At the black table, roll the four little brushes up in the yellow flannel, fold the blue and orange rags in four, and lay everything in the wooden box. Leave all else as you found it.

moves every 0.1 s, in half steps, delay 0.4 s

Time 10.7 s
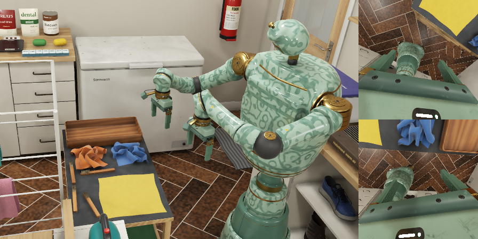C531 R498747655500600500446500584110e540723705 L536732576499600500446500584110e586686525

hold
B501500499
B504498497
R500500500 L500500500 B507496494
B511494491
B514493487
B517491484
B520490482
B523488481
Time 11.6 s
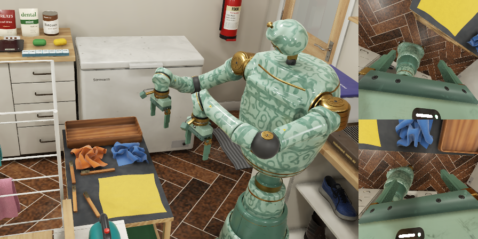C531 R496747656500600500447500585110e539723706 L533732577499600500447500585110e584686525

B525487479
B527486477
B528486476
B528485475
B528485475
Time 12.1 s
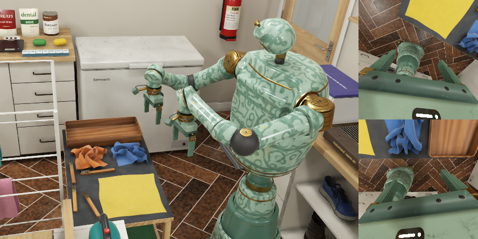C531 R485747665500600500454500589110e532723712 L517732583499600500453500589110e562686528

B529485475
B528485475
B527485476
B525487478
B523488480
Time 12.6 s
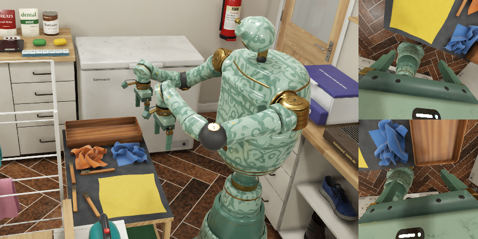C531 R474747676500600500461500592110e525723718 L499732592499600500461500592110e542686532

B521489482
B518491485
B515493487
B512494490
B508495493
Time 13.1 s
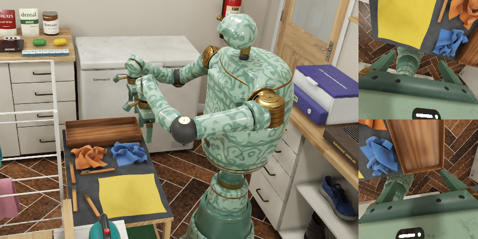C531 R464747688500600500469500595110e518723725 L481732602499600500469500595110e519686539

B504498496
R503498500
hold
hold
hold
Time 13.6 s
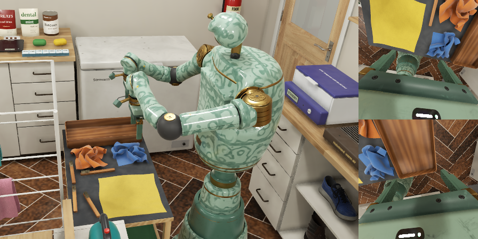C531 R459747694500600500473500596110e514723730 L473732608499600500473500596110e507686544

hold
R498502486500492500460 L498506489500508500460
R496504470500486500460 L493514478500516500460
R493508461500482500460 L488520469500520500460
R491510457500478500461 L486524465500524500466
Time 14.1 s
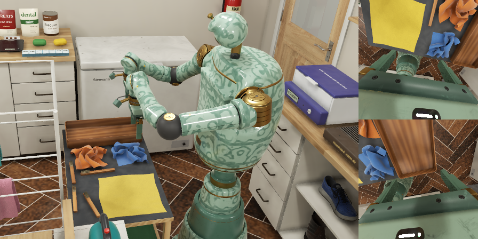C531 R459747694500600500473500596110e514723730 L473732608499600500473500596110e506686544

R491510454500474500500 L487526464500528500500
R492510450499472502500 L486528458500530500500
R491512444499472502500 L485528455500532500500
R489512440500470500500 L482530453500534500500
R487512439500468500500 L480532452500534500500e520542485
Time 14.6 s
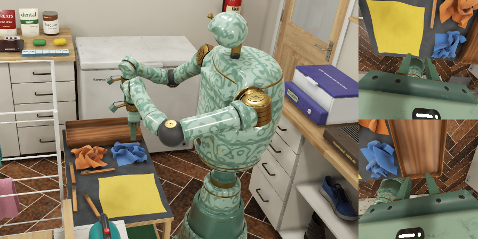C531 R457749684500600500456500590036e509724724 L470737600500600500492500600036e509692539

R488514437499468502500 L480534449500536500500e522540483
R488514435499466502500 L482536450500538500500
R487514432500464500500 L480536449499538502500
R487516432500464500500 L480536449500536503500
R488516430499464502500 L482534450502536501500
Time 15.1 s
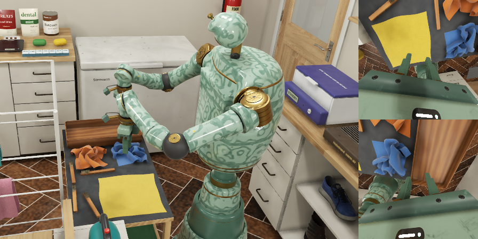C531 R454753670500600500435500576036e503726716 L465745588500600500520500598036e513700535

R488514430499464502500 L482532450500536500500
R487514432499464502500e488510435 L482532453499536502500
R485516431500464500500e491512430 L484532454499534502500
R488516430500464500500e494510429 L484530454500532500500
R489514433499464502500e497506432 L484528457500530500500
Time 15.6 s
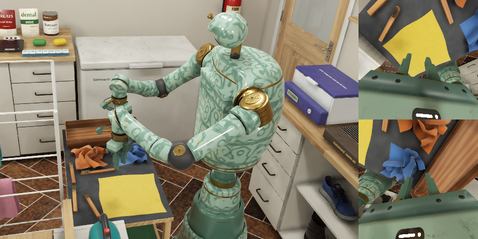C531 R451757651500600500413500550036e497728702 L460755574500600501553499585036e518707532

R488512435499466502500e500504431 L485524462499528502500
R488514437499468502500e502502432 L488522469499526502500
R489514440499470502500e503502434 L489520470500522500500
R489512446499470502500e504498439 L490516476500518500500
R491510447500472500500e506494440 L494512481500514503500
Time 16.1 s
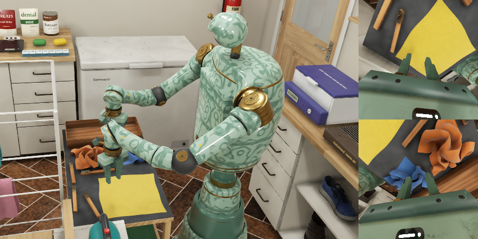C531 R446762631500600500401500515036e494730680 L455764561500600500577500564036e521711531

R490510451500474500500e507492441 L497504490
R492510455500476503500e508492444 L500500497500502500500
R493508461500480503500e510492451
R494506464499482502500
R495506469500484500500
